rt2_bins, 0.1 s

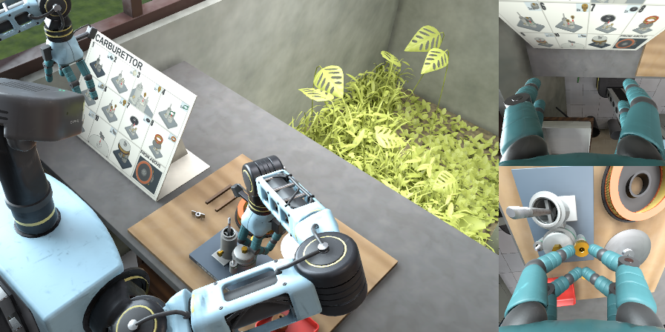R 449 -126 103, 6 0 -100, 100 -7 6, 16, tips 18 -16 130, 19 16 131, -19 6 127, -19 -6 127. L 370 432 274, 0 0 -100, 0 -100 0, 112, tips 19 66 131, 19 -66 131, -19 -66 131, -19 66 131. Base. Camera -143 -593 1054, 55 48 -69, 69 -73 4

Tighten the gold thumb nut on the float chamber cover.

0 128 129 128 128 128 119 251 128 123 130 128 136 131 128 131 130 128 125 130 128 128 128 128 128 128 0 128 128 128 128 128 128 128 128 128 128 128 128 128 128 128
